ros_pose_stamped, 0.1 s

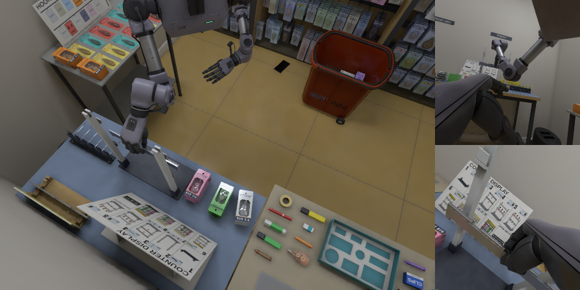R 539 -334 218, 10 -5 -99, 75 -65 11, 0, tips 15 40 124, 21 55 125, 5 54 125, -11 53 121, -30 56 109. L 81 39 53, -16 -87 -46, -76 41 -50, 96, tips 15 12 123, 26 -105 124, 5 -106 125, -16 -106 122, -40 -102 103. Base. Camera 1053 -193 1072, -46 13 -88, 29 96 -1
right_pose: {position: {x: 0.5388, y: -0.3335, z: 0.2178}, orientation: {x: 0.907, y: 0.418, z: 0.038, w: 0.043}}
right_gripper: {position: 0.0000}
right_thumb: {thumb_x: 0.0153, thumb_y: 0.0396, thumb_z: 0.1237}
right_index: {index_x: 0.0211, index_y: 0.0546, index_z: 0.1254}
right_middle: {middle_x: 0.0050, middle_y: 0.0537, middle_z: 0.1252}
right_ring: {ring_x: -0.0113, ring_y: 0.0530, ring_z: 0.1211}
right_little: {little_x: -0.0299, little_y: 0.0560, little_z: 0.1087}
left_pose: {position: {x: 0.0810, y: 0.0388, z: 0.0531}, orientation: {x: 0.327, y: -0.789, z: 0.435, w: 0.285}}
left_gripper: {position: 0.0960}
left_thumb: {thumb_x: 0.0150, thumb_y: 0.0120, thumb_z: 0.1231}
left_index: {index_x: 0.0259, index_y: -0.1054, index_z: 0.1244}
left_middle: {middle_x: 0.0050, middle_y: -0.1062, middle_z: 0.1253}
left_ring: {ring_x: -0.0161, ring_y: -0.1063, ring_z: 0.1217}
left_little: {little_x: -0.0397, little_y: -0.1020, little_z: 0.1032}
base: {forward: 0.0000, left: 0.0000, turn_left: 0.000}

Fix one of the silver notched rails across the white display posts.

right_pose: {position: {x: 0.5478, y: -0.3429, z: 0.2139}, orientation: {x: 0.907, y: 0.418, z: 0.040, w: 0.044}}
right_thumb: {thumb_x: 0.0203, thumb_y: 0.0736, thumb_z: 0.1047}
right_index: {index_x: 0.0191, index_y: 0.0335, index_z: 0.1152}
right_middle: {middle_x: 0.0050, middle_y: 0.0430, middle_z: 0.1195}
right_ring: {ring_x: -0.0113, ring_y: 0.0500, ring_z: 0.1199}
right_little: {little_x: -0.0309, little_y: 0.0559, little_z: 0.1088}
left_pose: {position: {x: 0.0813, y: 0.0387, z: 0.0531}, orientation: {x: 0.327, y: -0.789, z: 0.435, w: 0.285}}
